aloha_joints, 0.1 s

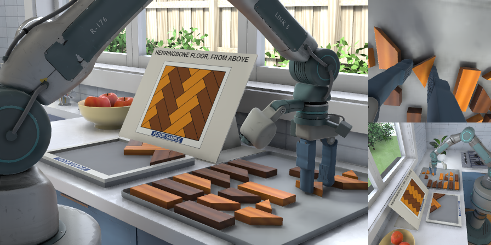R joints 1 41 91 0 48 -94, 634 -9 19, 0 0 -100, -100 -5 0, 38. Torso joints 196. Base. Camera -115 -853 379, 47 86 -20, 88 -48 -1
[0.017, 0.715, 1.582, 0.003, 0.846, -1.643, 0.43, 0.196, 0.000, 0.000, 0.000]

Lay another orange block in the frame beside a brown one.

[0.016, 0.713, 1.579, 0.003, 0.852, -1.642, 0.38, 0.196, 0.000, 0.000, 0.000]
